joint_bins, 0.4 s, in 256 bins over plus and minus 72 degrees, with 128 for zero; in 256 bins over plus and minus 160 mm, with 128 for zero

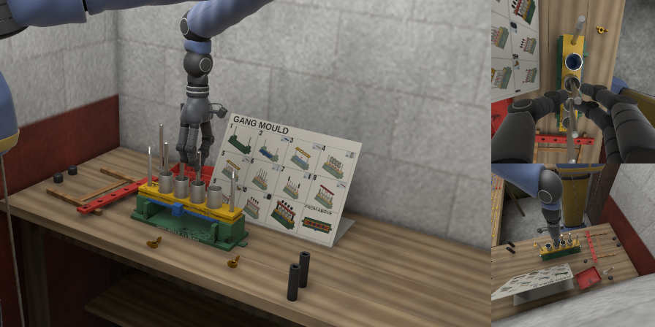R joints 103 40 -125 115 -68 1 -25, 642 -258 209, -8 -8 -99, -99 -12 9, 13, tips 0 -20 176, 15 21 178, -15 10 175. Torso joints 881. Base. Camera -565 -1238 860, 76 52 -39, 58 -81 6

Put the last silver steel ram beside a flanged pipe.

129 128 129 129 127 129 128 50 128 128 129 128 127 128 128 131 129 128 128 128 128
